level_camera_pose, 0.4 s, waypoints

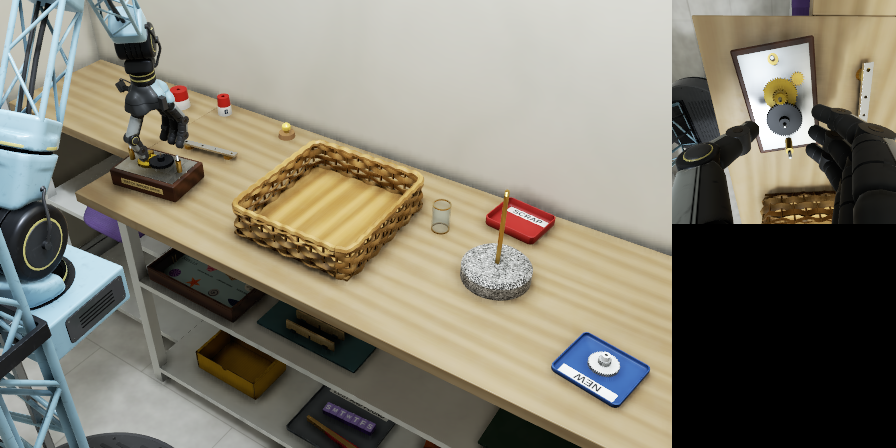R -466 968 1624, 1 100 2, 62 -3 78, 67, tips 0 -46 176, 30 44 178, 0 44 178, -30 44 178. Base. Camera 1887, -1 60 80, 100 2 0
R383742656501600502562497578067t500500500i500500500m500500500r500500500 B500500500

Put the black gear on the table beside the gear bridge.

R384747656501600502562498578067i500501500m500501500
